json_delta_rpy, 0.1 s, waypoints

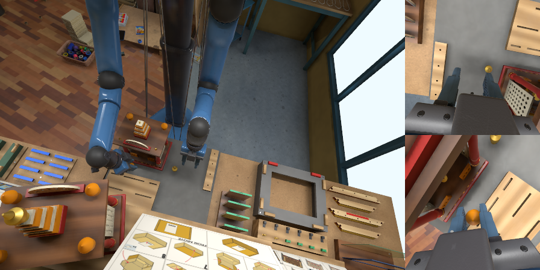R 526 -21 909, -26 26 -93, 71 70 0, 27. L 473 231 983, 26 0 -97, 0 -100 0, 44. Base. Camera 767 244 1822, -47 1 -89, -22 97 13

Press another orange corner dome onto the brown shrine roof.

{"right": {"position": {"x": 8.2, "y": 34.6, "z": 45.4}, "rotation": {"roll": 0.0, "pitch": 0.2, "yaw": -12.5}, "grip": 0.00}, "left": {"position": {"x": -0.1, "y": -0.6, "z": -0.8}}, "base": {"forward": 0.4, "left": -0.3, "turn_left": 0.0}}
